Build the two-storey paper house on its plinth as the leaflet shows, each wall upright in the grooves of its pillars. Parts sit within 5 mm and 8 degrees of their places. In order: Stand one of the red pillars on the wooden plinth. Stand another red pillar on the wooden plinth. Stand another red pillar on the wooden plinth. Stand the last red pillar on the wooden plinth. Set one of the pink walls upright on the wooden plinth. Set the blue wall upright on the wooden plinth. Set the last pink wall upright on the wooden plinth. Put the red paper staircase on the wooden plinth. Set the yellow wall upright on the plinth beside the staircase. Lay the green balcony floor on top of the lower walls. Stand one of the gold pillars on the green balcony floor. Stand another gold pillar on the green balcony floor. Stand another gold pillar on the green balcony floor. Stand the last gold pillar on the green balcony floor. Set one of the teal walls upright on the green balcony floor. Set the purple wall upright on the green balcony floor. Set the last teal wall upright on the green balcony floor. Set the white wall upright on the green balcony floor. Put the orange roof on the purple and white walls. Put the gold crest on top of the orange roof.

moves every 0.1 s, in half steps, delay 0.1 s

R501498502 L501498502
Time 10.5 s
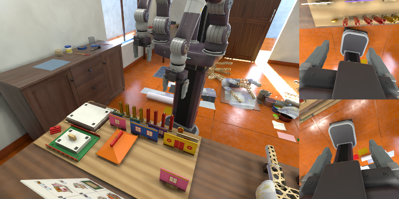C535 R489582472500600500421500561094e511471512 L531603408500600501421500562094e558487434

B504500503
B515501511
B528503521
B541504530
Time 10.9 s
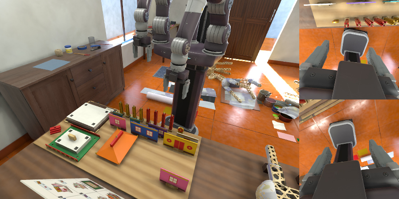C535 R488581466500600499419500558094e508471505 L532602403500600500419500559094e557487429

B551505537
B557506541
B559507543
B555506541
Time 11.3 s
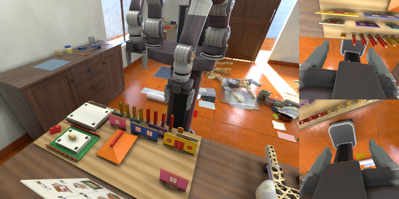C535 R481582440500600500413500550094e500471486 L532603382500600501414500551094e556487414

B548505536
B538504528
B525503519
B511501508
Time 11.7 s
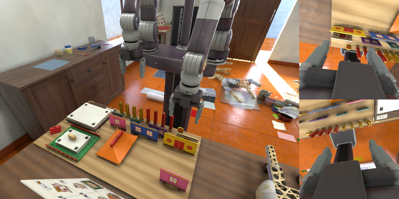C535 R479582415500600500409500541094e492471461 L536603362500600501409500542094e556487396

hold
hold
hold
hold
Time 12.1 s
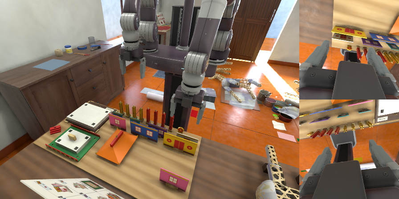C535 R480581415500600499409500541094e492471458 L536603362500600501409500541094e556487393

hold
hold
hold
hold
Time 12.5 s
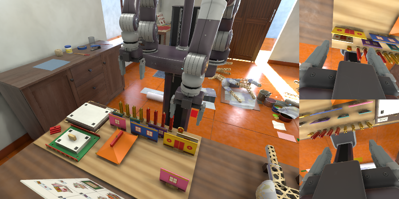C535 R479582413500600500409500541094e491471457 L536603361500600501409500541094e556487393

R514512502 L525498514
R528530497500500500470e502508470 L553500525
R545558495e506520445 L581500535
R554582495500500500461e509536426 L597500540
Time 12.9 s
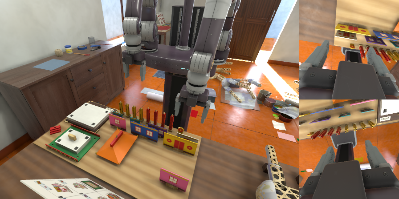C535 R483586413500600500409500541065e492472455 L543603365500600501409500541094e559486394

R557600498e515554411 L607500546
R556606496 L608498548
R550610497 L606498549
R542604499 L605498547
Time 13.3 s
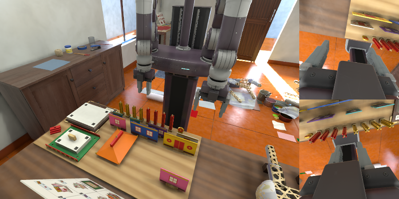C535 R495608412499600501409499541038e495483436 L565603374499600500409499541094e571481397

R530582501 L606500549
R516556501 L607500551
R505528502 L606498549
R502508504 L606498549
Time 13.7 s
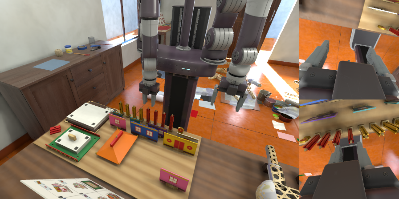C535 R500624412500600501409500541038e500498423 L590603385499600500409499541094e588478402

L609498550498500496500
L603498548
L584498540
L561500532
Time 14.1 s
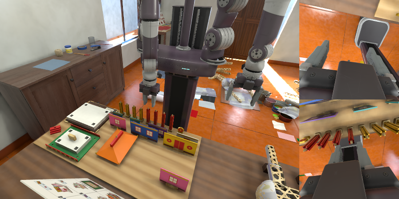C535 R501624412500600500409500541038e500498423 L608603393499600499409499541094e599478406

L534500518
hold
hold
hold
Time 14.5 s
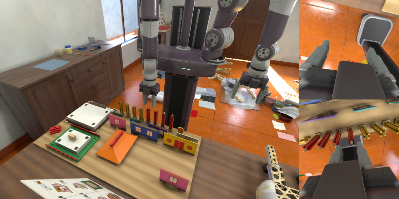C535 R501624412500600500409500541038e500498423 L614603396500600499409500541094e605478409

hold
hold
L499496503
hold
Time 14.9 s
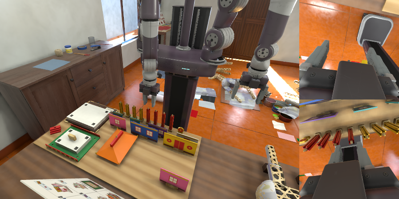C535 R501624412500600500409500541038e500498423 L614603396500600499409500541094e605478409

L499498503
hold
hold
R494512505
R490528507e494526479
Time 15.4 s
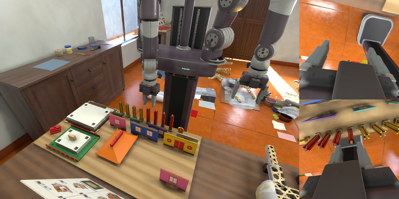C535 R500625412500600500409500541038e499499422 L614603396500600499409500541094e605478409

R492540506498502501500e495536464 Le497502504
R495546503e497542463
R495544503
R496534502
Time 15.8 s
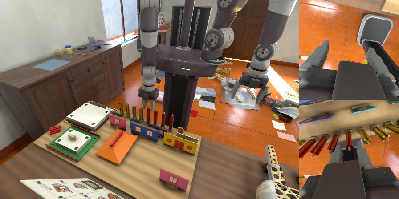C535 R499635412500600500409500541038e499508416 L614603396500600499409500541094e604478410

R499520503
hold
hold
R499500503499500498500
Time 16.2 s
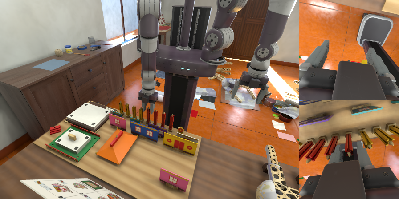C535 R499637412499600499409500541038e499510414 L614603396500600499409500541094e604478410

R499500503499500498462
hold
hold
hold
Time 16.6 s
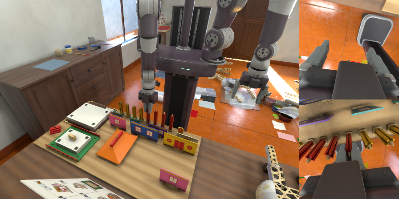C535 R499638412500600499409501541015e498510415 L614603396500600499409500541094e604478410

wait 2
R499470503
R499436503
R499404503e500406540 Le498500501
R497386504e498394562 Le496500502
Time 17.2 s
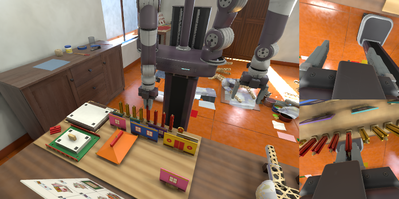C535 R499629412500600499409501541015e498504418 L614603396500600500409500541094e604478410

R484380504e488396582 Le496500502
R464394505
R425434507
R389476507
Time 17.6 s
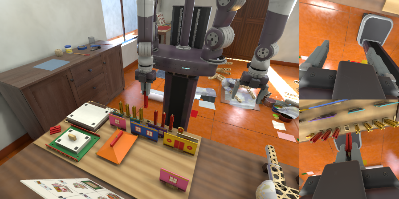C535 R491605413501600498409501541015e492481435 L614603396500600499409500541094e604478410

R369502508
R365512509502500504500
R368516509
R369518511
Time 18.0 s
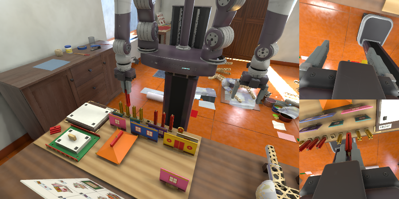C535 R467606414501600499409502541015e479483436 L614603396500600499409500541094e604478410

R369520511
R369522511
R369524511
R369526508
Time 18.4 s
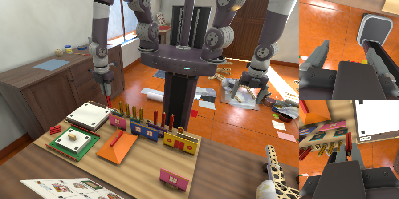C535 R440611416501600499409501541015e462489438 L614603396500600499409500541094e604478410

R370528510
R370528510
R372530509
R372532509
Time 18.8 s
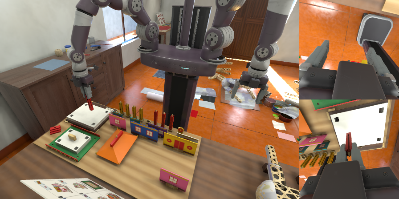C535 R412617417501600500409501541015e446500440 L614603396500600499409500541094e604478410

R375536510
R383536508
R410534508
R442528505
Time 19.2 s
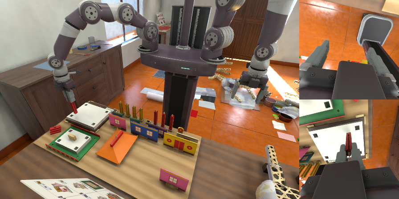C535 R387624418501600500409501541015e432517442 L614603396500600499409500541094e604478410

R472516503
hold
hold
hold
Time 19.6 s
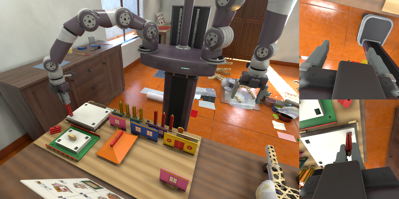C535 R382628419500600500409500541015e429525443 L614603396500600499409500541094e604478410

hold
hold
hold
R503498501
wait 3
R501498502
R498500505
R496504506
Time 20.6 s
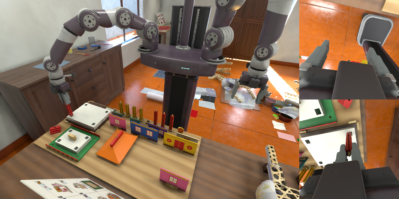C535 R382628419500600500409500541015e429525443 L614603396500600499409500541094e604478410

R500508504
R501508502
R500508500
R500508500
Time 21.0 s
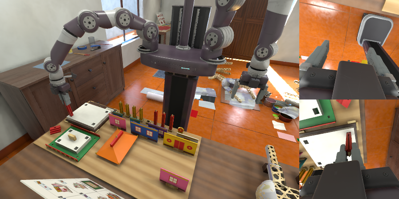C535 R382630419500600500409500541015e428526443 L614603396500600499409500541094e604478410

R503510501
R503510501
R501510502
R501510502
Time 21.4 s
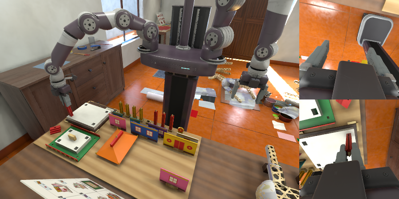C535 R381632419500600500409500541015e428529443 L614603396500600499409500541094e604478410

R501510502
R503506501
hold
R501498502500500500519
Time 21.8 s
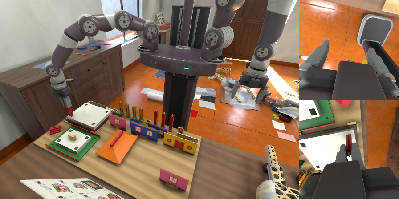C535 R381634419500600500409500541015e428530443 L614603396500600499409500541094e604478410

R501498502
hold
hold
hold
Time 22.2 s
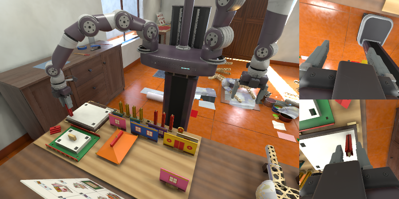C535 R381634419500600500409500541034e428530443 L614603396500600499409500541094e604478410

hold
hold
hold
R503472501
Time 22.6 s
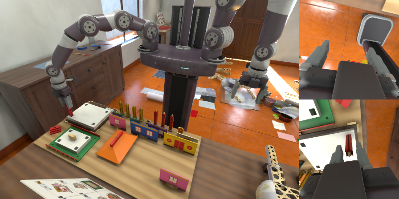C535 R381634419500600500409500541034e428530443 L614603396500600499409500541094e604478410

R504444500
R518420500
R539414498
R578436494
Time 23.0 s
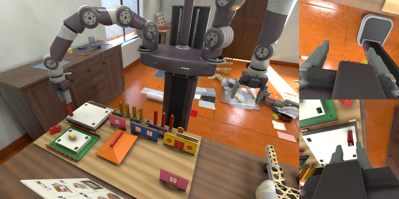C535 R384622419499600499409499541034e430521443 L614603396500600499409500541094e604478410

R612466490
R627486489
R631492489
R632496491
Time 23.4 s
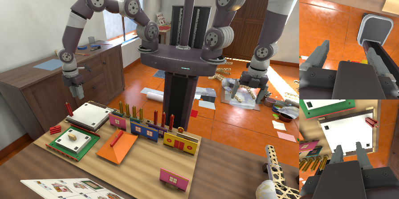C535 R410616416499600500409499541034e444502440 L614603396500600499409500541094e604478410

R630498490501500497503
R630498490
R630500490
R631502489
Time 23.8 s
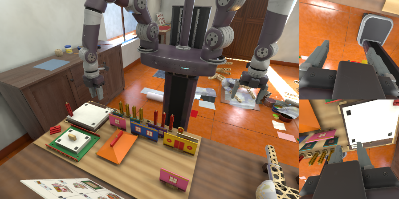C535 R433615414499600500409499541037e454496437 L614603396500600499409500541094e604478410

R630504490
R630504490
R628506491
R628508491
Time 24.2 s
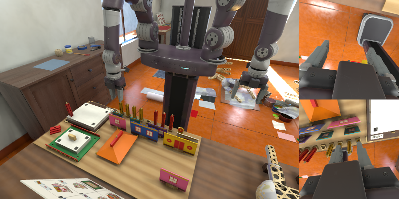C535 R464617411499600500409499541037e473492429 L614603396500600499409500541094e604478410

R628510491
R628512491
R628516491
R623522491
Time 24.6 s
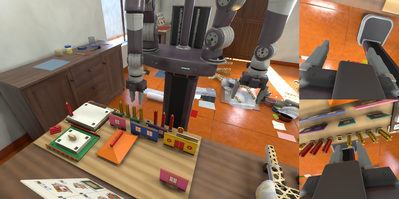C535 R487619409499600500409499541037e487493425 L614603396500600499409500541094e604478410

R613526489
R586530492
R552528496
R522516500
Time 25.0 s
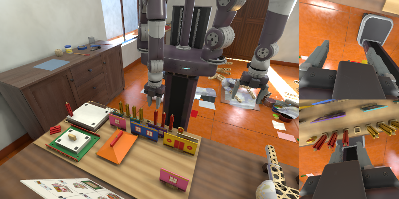C535 R509626408500600500409500541037e507499419 L614603396500600499409500541094e604478410

R507506501
hold
hold
R500520500
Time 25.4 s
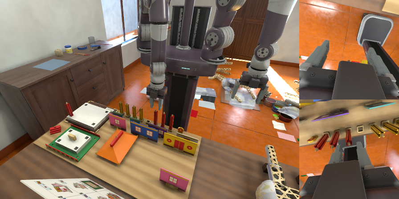C535 R510626408500600500409500541037e507500419 L614603396500600499409500541094e604478410

R500542500498500501500
R500550500
R499544498e507542470 Le498500501
R498528501e505528479
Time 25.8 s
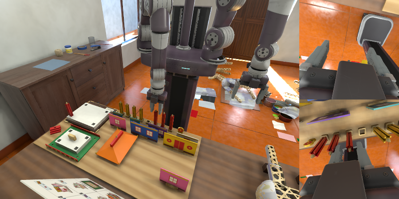C535 R510635407500600500409500541037e508507415 L614603396500600499409500541094e604478410

R499512503e500512491
Re499502498
hold
hold
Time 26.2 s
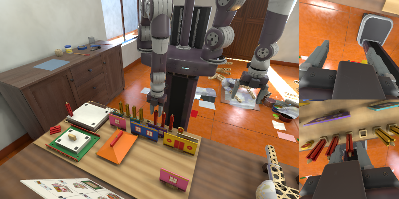C535 R510638407500600499409500541037e509511412 L614603396500600499409500541094e604478411

R498498501499500498463
hold
R499498503500500500500
hold
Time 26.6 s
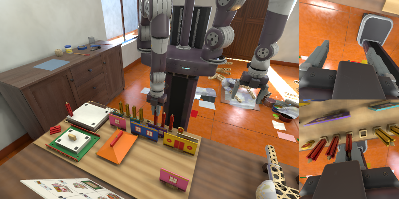C535 R510637407500600499409501541015e509511413 L614603396500600499409500541094e604478411

hold
hold
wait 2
R496500502
hold
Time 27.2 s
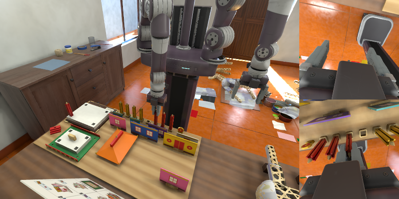C535 R510638407500600499409501541015e509511413 L614603396500600499409500541094e604478411

hold
hold
R499478503
R496452502
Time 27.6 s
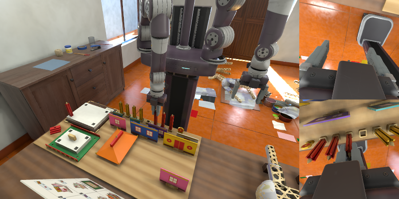C535 R510637407500600499409501541015e509511413 L614603396500600499409500541094e604478411

R483426502
R462410500
R429420498
R400438497
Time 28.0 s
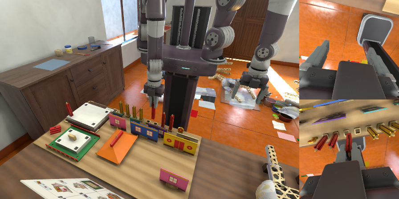C535 R504621407500600498409501541015e504497419 L614603396500600499409500541094e604478411

R383454495
R377464493
R376474494
R373480493
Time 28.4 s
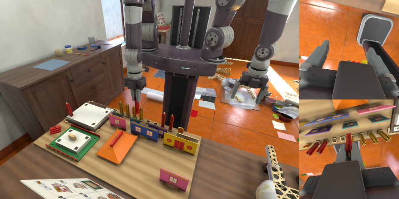C535 R480612405501600499409502541015e487488426 L614603396500600499409500541094e604478411

R372486496
R371492494
R371498494
R371504494
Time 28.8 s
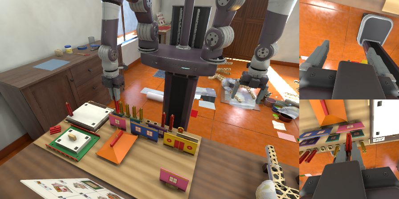C535 R454610403501600499409501541015e470489430 L614603396500600499409500541094e604478411

R371514494
R378528495
R396550495
R419568496500500504500
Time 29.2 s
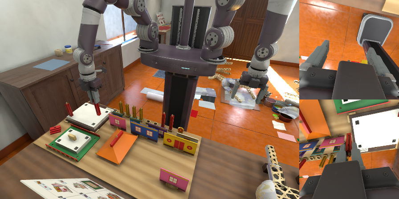C535 R426616402501600499409501541015e452501430 L614603396500600499409500541094e604478411

R454568499
R482552500
R498528501
R501510502
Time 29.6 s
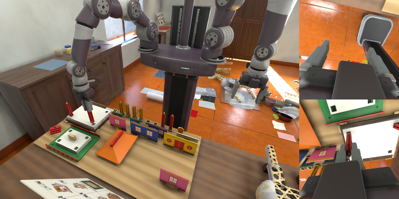C535 R420627401500600500409500541015e447510428 L614603396500600499409500541094e604478411

hold
hold
hold
hold
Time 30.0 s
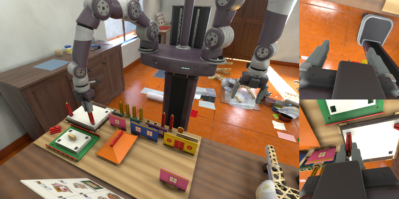C535 R420628401499600499409499541015e447511428 L614603396500600499409500541094e604478411

R503498501
hold
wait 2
R502500504
R502502504499500498500
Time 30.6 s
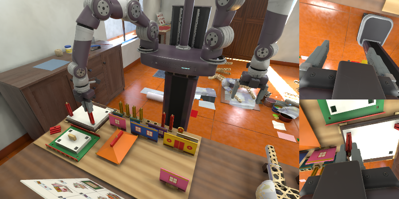C535 R420628401499600500409499541015e447511428 L614603396500600499409500541094e604478411

R501506502
R501508502
R501510502
R501510502
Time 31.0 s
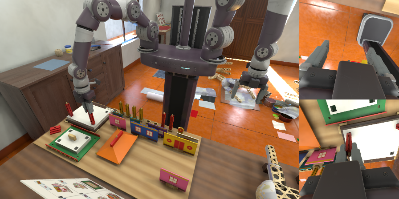C535 R420629401500600499409500541015e446512428 L614603396500600499409500541094e604478411

R501510502
R501510502
R501510502
R501508502
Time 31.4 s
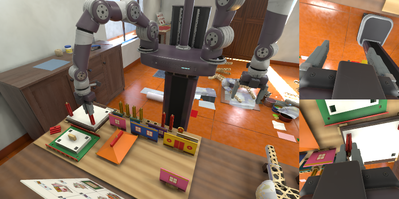C535 R420632401500600499409500541015e446514427 L614603396500600499409500541094e604478411

R501508502
R501510502
R501508502
hold
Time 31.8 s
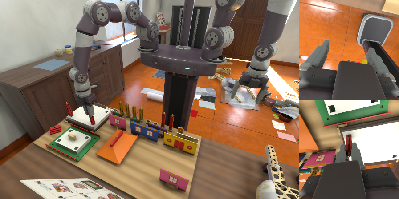C535 R420634401500600499409500541015e445516426 L614603396500600499409500541094e604478411

R501498502500500500519
hold
hold
hold
